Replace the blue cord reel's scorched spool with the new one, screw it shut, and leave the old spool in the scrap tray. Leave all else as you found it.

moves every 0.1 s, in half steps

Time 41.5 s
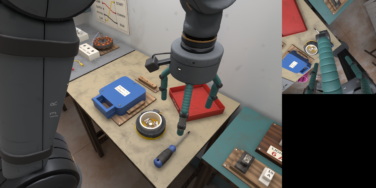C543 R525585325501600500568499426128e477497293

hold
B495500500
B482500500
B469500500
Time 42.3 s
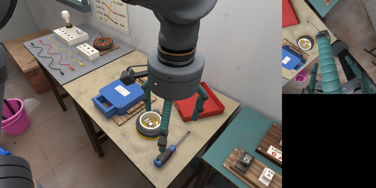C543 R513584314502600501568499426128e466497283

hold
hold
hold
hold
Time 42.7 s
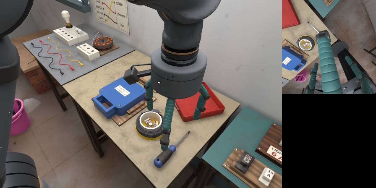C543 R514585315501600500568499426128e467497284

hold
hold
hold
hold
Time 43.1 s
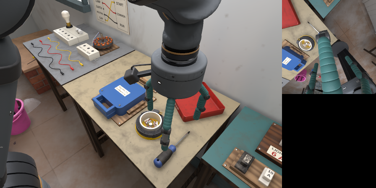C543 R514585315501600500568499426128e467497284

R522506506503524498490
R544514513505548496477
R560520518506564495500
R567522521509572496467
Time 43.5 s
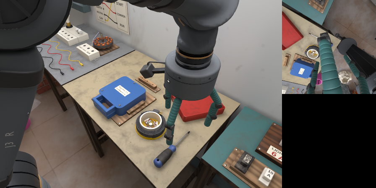C543 R524588318504600503536501407114e471499286

R569520519511576495500
R570520518512578493469
R566524519517576493500
R560528518521576492475
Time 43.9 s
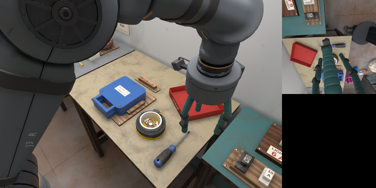C543 R538593322511599510480512403078e479505290

R549534513530574490500
R534538510535568487488
R512534503533550484500
R493528500528530484500
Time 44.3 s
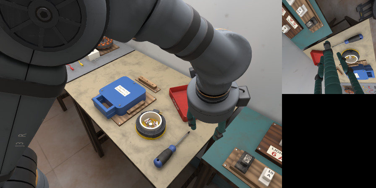C543 R544601324526593525444536426061e478504288

R486524498525520484500
R485520496522514486500
R485516493516508488500
R482514493511504492500
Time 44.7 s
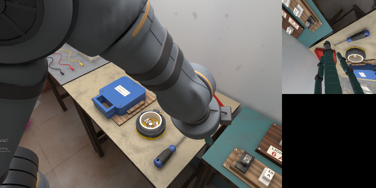C543 R540605323537586536442552437061e474501284

R481514494510502493500
R484514495509502491500
R485514496510502490500
R482514496512502489500
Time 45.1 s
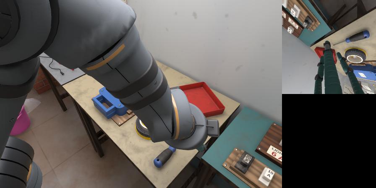C543 R536608322543580542444560442061e471501285

R475518493514502485500
R470522490516500481500
R466524488517500480500
R458528483522502476500
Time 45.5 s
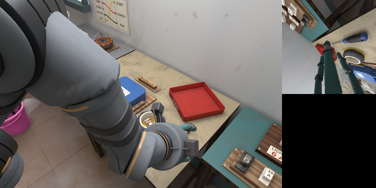C543 R529613321553567552453574452061e469507283

R449536480526502471500
R443538480531502468500
R442538478531500468500e542636415
R443536480532500469500
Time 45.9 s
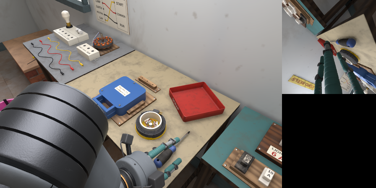C543 R517621316566541563472591471061e476530270

R443536482534500468500
R445532486529500472500
R456524487522500479500
R477514492513500488500
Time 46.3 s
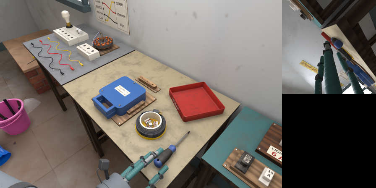C543 R506627313572515568489599490061e472559256

hold
hold
hold
hold
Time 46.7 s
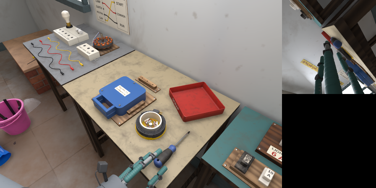C543 R506628313572514568490599491061e471563255

R506514508503500498500
R513526521505500494490
R521530529504500495500
R530528530503500498485
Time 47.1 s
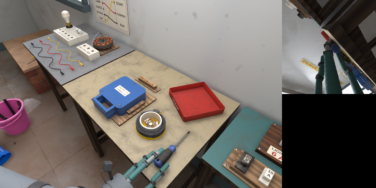C543 R510633317572509569493600494052e472569260

R529524526
R523516521
R513506511
R502502503
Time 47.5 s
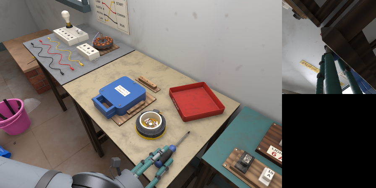C543 R514635321572509569493600494046e475573267

hold
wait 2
R500504500
R500506500
R500508500
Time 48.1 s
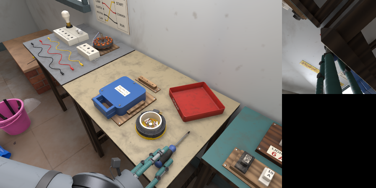C543 R514636321572509569493600494046e475573267

R500508500
R500508500
R498500501
hold
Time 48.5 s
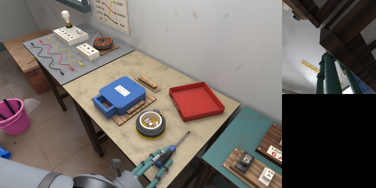C543 R514637321572508569494600495046e475574267

hold
R500500500
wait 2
R499502498500500500493
R499502498500500500460
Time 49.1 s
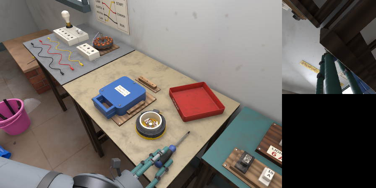C543 R514637321572509569494600494046e475574267

R496504498500500500460
R495502496500500500460
R495500496500500500461
R495500496
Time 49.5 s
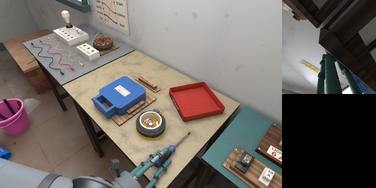C543 R513637320572508569494600494038e474575266

R496498495
R498498497
R499498498
hold
hold
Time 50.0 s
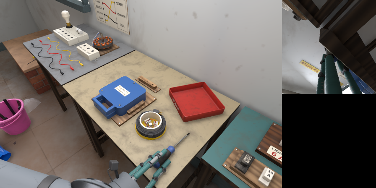C543 R512637320572509569494600494037e474575265

hold
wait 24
R500478500498500501500
R502452499494500502500
R507428492480498500500
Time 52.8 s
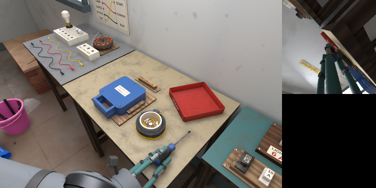C543 R512630319572513568492599490037e474568265

R511414485465494496500
R516418478448488493500
R518430474435482493500e455318513
R519438471432478492500e420332533
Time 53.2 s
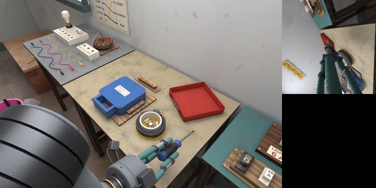C543 R516614315566538565500586450037e470532265

R516436471434476494500e410348543
R510438476437474499500e405372550
R505444484440472502500e407400553
R494448495445470506500
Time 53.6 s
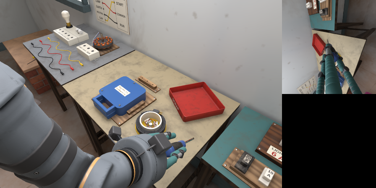C543 R517601310554566553514555417037e451504275

R486454501450472509500
R482464506458476511500
R478472511467480512500
R473476517471482514500
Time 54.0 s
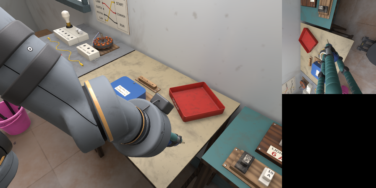C543 R512594312540583537525529408037e440494283

R468478524475482516500
R463480527473484517500
R455482530471484521500
R444480538469484525500
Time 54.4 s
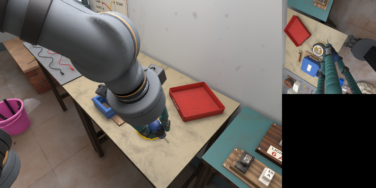C543 R504589318524594522534513407037e436493286

R441480541467482529500
R439480542465482530500
R444482538471484528500
R452484533478486524500
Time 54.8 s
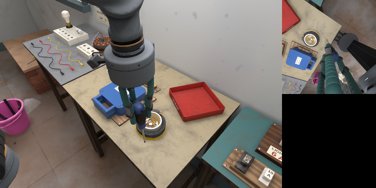C543 R492584326504600501543499410037e440495295

R466490522486490518500
R484496509
R494500502
R497500500501500502500
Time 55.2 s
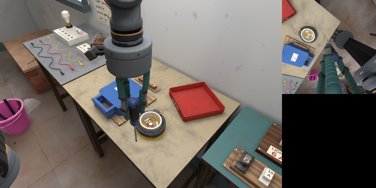C543 R489583328499600496546497411037e443496298

hold
hold
hold
R500498500
R500488500e500490503
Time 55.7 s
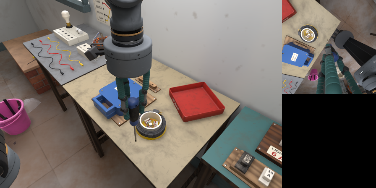C543 R489583328498600497546498411037e443496299

R500472500e500474503
R499462498e501462502
R499462498e501462502
R500474500e501472502
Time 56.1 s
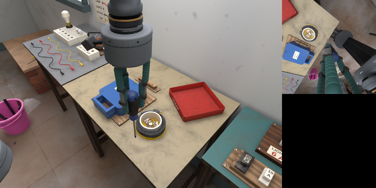C543 R489576328498600497546498411037e443489299

hold
hold
hold
hold
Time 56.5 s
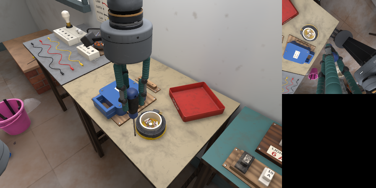C543 R489575328498600496546498411037e443488299

hold
hold
B502500504
B508500516
B517500532
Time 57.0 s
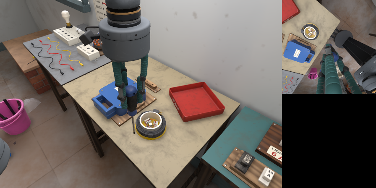C543 R488574332498600497549498413037e443488300

B525499547
B531498558
B535498567
B536496569
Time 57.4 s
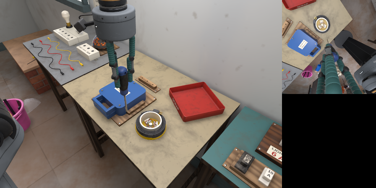C543 R479575355499600496564498423037e441488315

B534493566
B530492559
B524493548
B516495533
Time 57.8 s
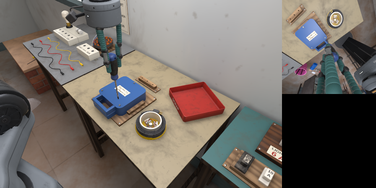C543 R470575373500600496576497435037e438488329

B508497516
hold
hold
hold
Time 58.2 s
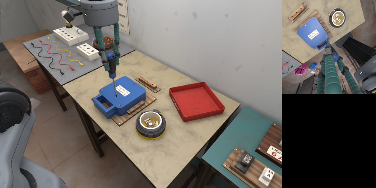C543 R469574374500600496577498436037e437488330

hold
hold
hold
hold
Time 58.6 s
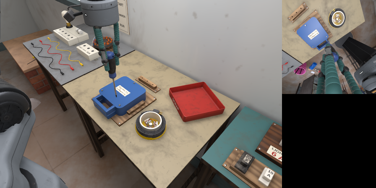C543 R469575375500600496577498436037e437488330

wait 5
R500500500
hold
hold
hold
R500500500500532500500
R500502500500564497500
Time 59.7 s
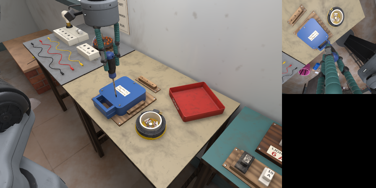C543 R469575375499600496565498424037e437488330

R500504500502584496500
R500504500502594496500
R500502500502596499500
R502502499502596499500
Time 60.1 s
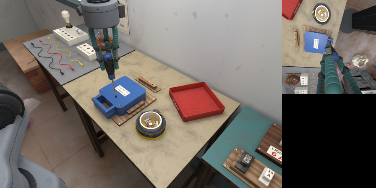C543 R469576375499600499502499400037e436489330

R504504499502598499500
R504504499502598499500
R504502499500598500500
R505502496500598500500
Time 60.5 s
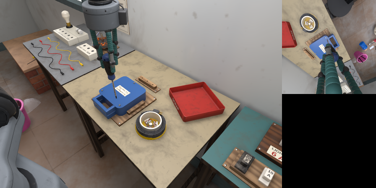C543 R470576374499600501434500425037e435489330

R506504495500598500500
R506504495501600502500
R506502495501598502500
R505502494501594502500
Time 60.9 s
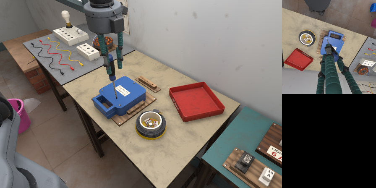C543 R471577373499600503401499489037e435490329

R504502495500584503500
R502502493500566503500
R502502496500538500500
R500500500500512500500
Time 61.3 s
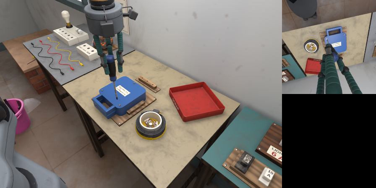C543 R472578372499600504404498529037e434490328

hold
hold
hold
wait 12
R503502500
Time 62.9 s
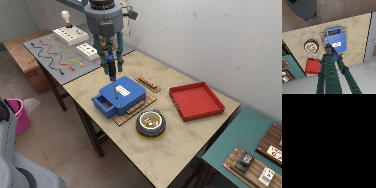C543 R472578373499600504404498529037e434490328

R506504501
R508506501
R511506502
R508508501
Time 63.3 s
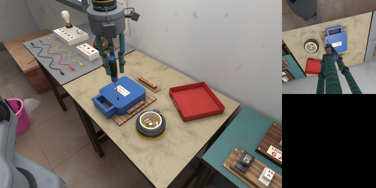C543 R473579373499600504404498529037e436491329

R503510500
R500510500
R497510500
R500510500
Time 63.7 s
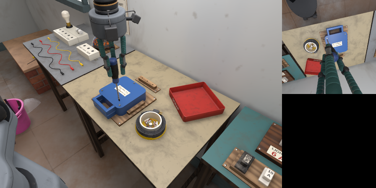C543 R473581373499600504404498529037e436491329

R500512500
R500512500
R500510500
R499510498
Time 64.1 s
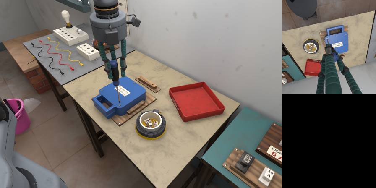C543 R474584373499600504404498529037e437492330

R499510498
R500510500
R500510500
R500510500
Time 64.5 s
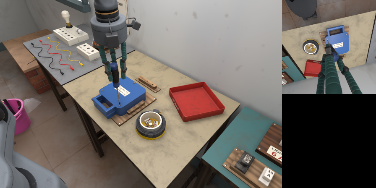C543 R473586373499600504404498529037e437492330

R500510500
R500510500
R500500500500500500500
hold
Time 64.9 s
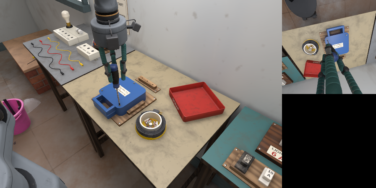C543 R473587373498600504404497528037e437492330

hold
hold
hold
hold
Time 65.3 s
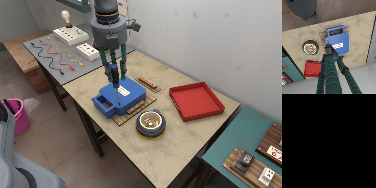C543 R473587373498600504404497528037e437492330

hold
hold
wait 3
R500504503500456500500
R499506506500412500500
